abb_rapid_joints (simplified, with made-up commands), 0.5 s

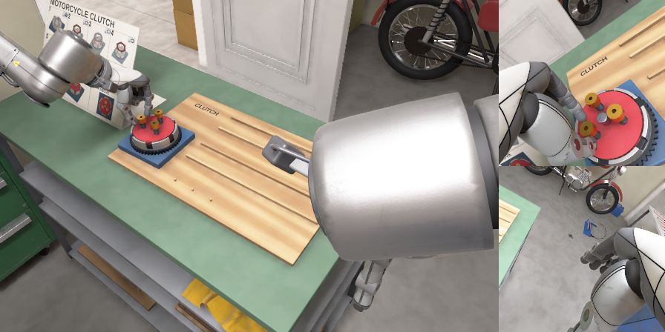R joints 82 93 -57 115 -93 75 -135, 535 -317 305, 0 0 -100, 100 0 0, 104, tips 9 -10 133, 25 112 135, 7 113 135, -11 113 131. L joints 83 87 -105 136 38 -64 104, 557 343 95, 0 -1 -100, -95 -31 0, 12, tips 15 -31 134, 16 -72 136, 7 -47 77, -11 -43 71. Torso joints 587. Camera 283 -391 659, 45 55 -71, 76 -65 -2
T_ROB_R: MoveAbsJ [81.5,93.3,-56.6,115.0,-93.3,75.0,-134.9], v10, fine, tool0;
T_ROB_R: g_MoveTo 103.7;
T_ROB_R: Set_thumb [8.8,-10.0,133.1];
T_ROB_R: Set_index [24.9,112.2,134.9];
T_ROB_R: Set_middle [6.5,112.7,135.3];
T_ROB_R: Set_ring [-11.4,113.1,131.3];
T_ROB_L: MoveAbsJ [82.7,87.2,-104.7,136.4,37.6,-63.5,104.3], v10, fine, tool0;
T_ROB_L: g_MoveTo 12.4;
T_ROB_L: Set_thumb [15.4,-30.9,133.7];
T_ROB_L: Set_index [16.2,-71.6,135.7];
T_ROB_L: Set_middle [6.7,-47.4,77.0];
T_ROB_L: Set_ring [-10.7,-43.4,70.6];
Set_torso [586.9];

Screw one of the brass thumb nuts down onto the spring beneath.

T_ROB_R: MoveAbsJ [81.5,93.4,-56.6,115.1,-93.2,75.0,-135.0], v10, fine, tool0;
T_ROB_L: MoveAbsJ [86.9,70.9,-98.1,129.2,69.4,-99.2,154.0], v150, fine, tool0;
T_ROB_L: g_MoveTo 12.3;
T_ROB_L: Set_thumb [15.5,-30.6,133.7];
T_ROB_L: Set_index [16.0,-70.9,135.6];
T_ROB_L: Set_middle [6.7,-47.2,79.9];
T_ROB_L: Set_ring [-10.7,-43.3,71.4];
